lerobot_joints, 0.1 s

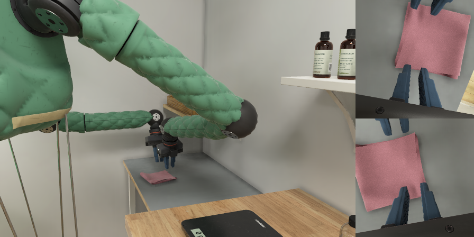R joints 52 30 -85 94 47 -60 3, 745 -7 871, 25 23 -94, 90 -42 14, 20. L joints 36 22 -47 79 57 -89 -79, 785 91 869, -15 -26 -95, -90 43 3, 15. Torso joints 942. Base. Camera -360 -895 1360, 78 60 -18, 61 -80 0
{"right_j1.pos": 51.9, "right_j2.pos": 30.2, "right_j3.pos": -84.8, "right_j4.pos": 93.9, "right_j5.pos": 46.6, "right_j6.pos": -60.4, "right_j7.pos": 2.9, "right_grip.pos": 18, "left_j1.pos": 36.0, "left_j2.pos": 22.4, "left_j3.pos": -47.4, "left_j4.pos": 78.8, "left_j5.pos": 57.2, "left_j6.pos": -88.9, "left_j7.pos": -78.9, "left_grip.pos": 13, "t1.pos": 941.8, "forward.pos": 0.0, "left.pos": 0.0, "turn_left.pos": 0.0}

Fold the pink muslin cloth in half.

{"right_j1.pos": 51.4, "right_j2.pos": 30.6, "right_j3.pos": -84.9, "right_j4.pos": 95.2, "right_j5.pos": 45.5, "right_j6.pos": -60.6, "right_j7.pos": 3.9, "right_grip.pos": 14, "left_j1.pos": 36.7, "left_j2.pos": 21.9, "left_j3.pos": -48.5, "left_j4.pos": 78.3, "left_j5.pos": 54.7, "left_j6.pos": -87.6, "left_j7.pos": -78.9, "left_grip.pos": 10, "t1.pos": 941.8, "forward.pos": -0.1, "left.pos": -0.1, "turn_left.pos": 0.0}
